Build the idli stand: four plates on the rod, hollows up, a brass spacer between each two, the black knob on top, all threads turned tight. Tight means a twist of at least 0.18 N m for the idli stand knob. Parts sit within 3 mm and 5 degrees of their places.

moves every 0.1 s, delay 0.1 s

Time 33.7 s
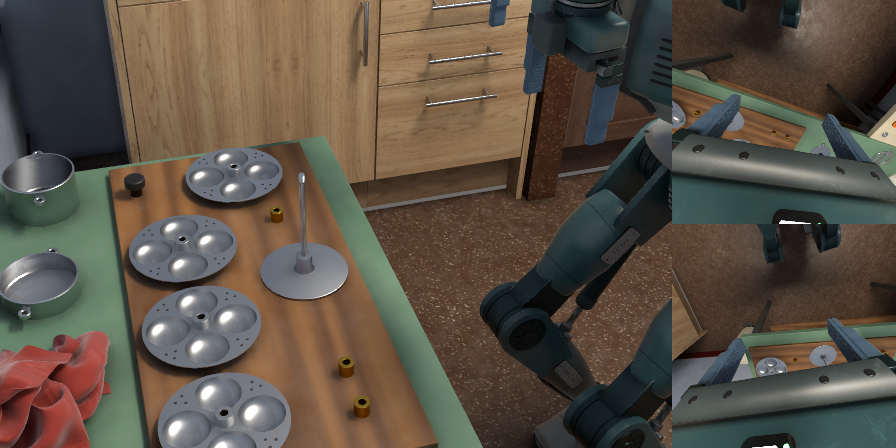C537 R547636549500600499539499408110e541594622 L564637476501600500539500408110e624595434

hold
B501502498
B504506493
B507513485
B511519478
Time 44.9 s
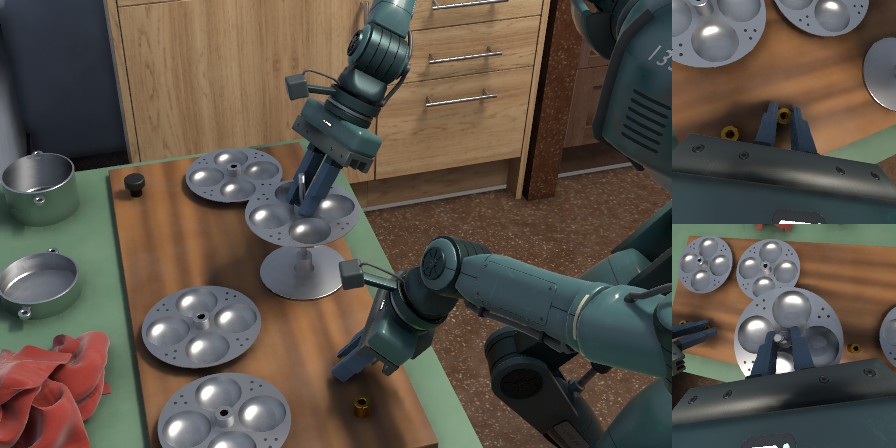C537 R488682493454582466441500581019e539601573 L504707447446583515527500596017e576634384

R501533501e488526500 L499486501
R500528501 L499481504
R500520500 L499483504
R501512500e496513501 L499489503
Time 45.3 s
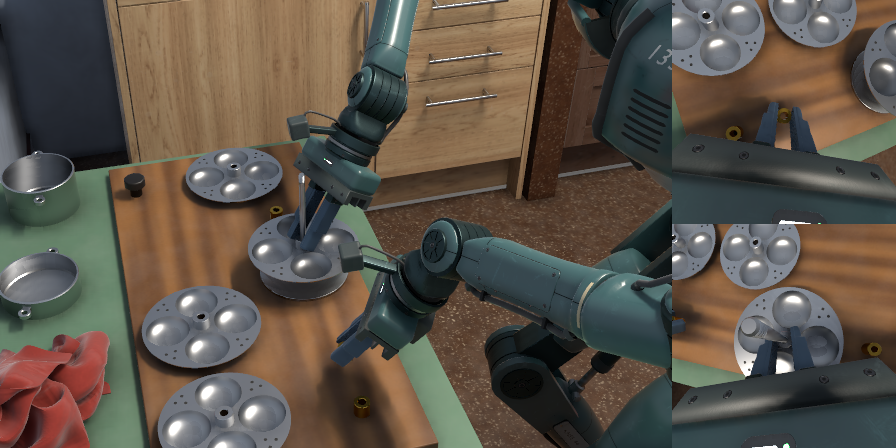C537 R488695493454582466441500581019e534611573 L503700448446583515526500596017e577631383

hold
R500501501 L500498501
hold
hold
R500500500500500500525 L499495505
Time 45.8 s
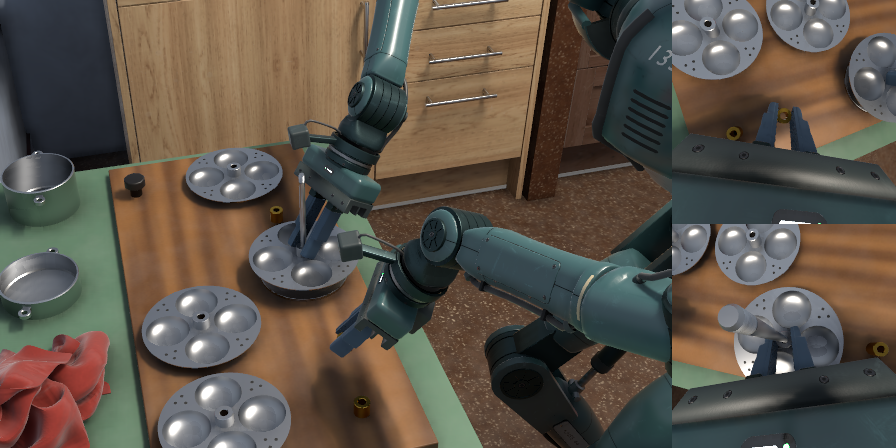C537 R488697493454582466441500581019e533614573 L503698448446583515527500596017e577630384

R501498500 L497488512
R503494502 L494477522500501500500
R506489506 L491468531500502500500
R510480513 L490462536500503500500
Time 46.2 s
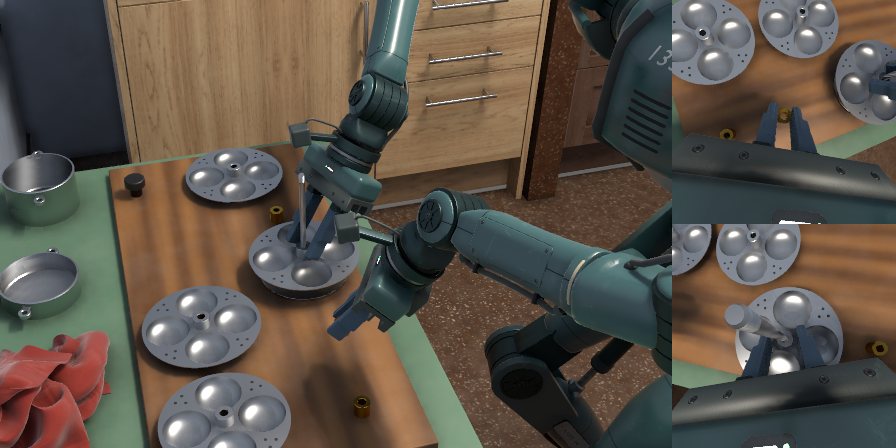C537 R489696494454582466441500581039e534614574 L502693453446583515527500596017e573628386

R512473521500501500500 L490461538500503500500e477477524
R508472532500503500500 L490461539e478475526
R501476542500505500500 L489461540500502500500e478477529
R493482547500506500500e517496541 L487465543500503500500e478481532
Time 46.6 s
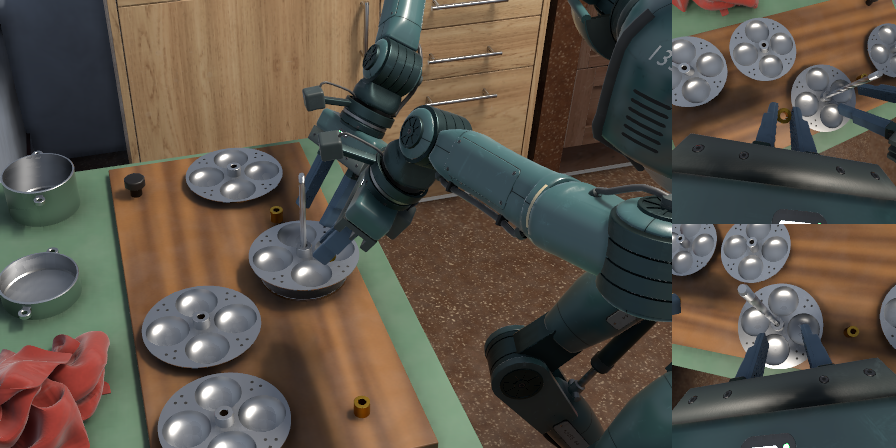C537 R493686502453582467443500582044e539606584 L497677469446583517530500595017e564619396

R486486546500506500500e515506541 L487471545500503501500e478484535
R477493544501507499500 L488478542500502501500e480488534
R470499541501507500500e507515525 L490485535e484492530
R465505537500506500500e503522520 L494497522501501500500e489498519
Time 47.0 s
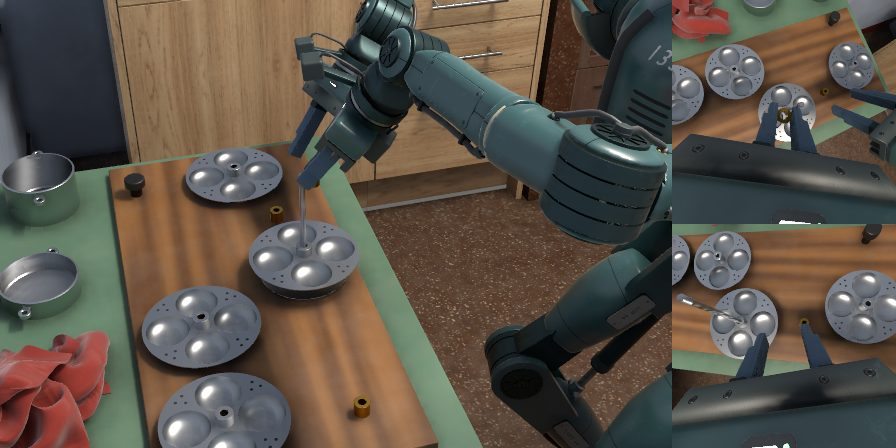C537 R488680522450582472451500587044e545607600 L492664487447583518534501594017e555612411

R462510535500506500500 L497506511e494502509
R460511532500506500500 L499507503
R461513530500506500500
R465517527500506501500
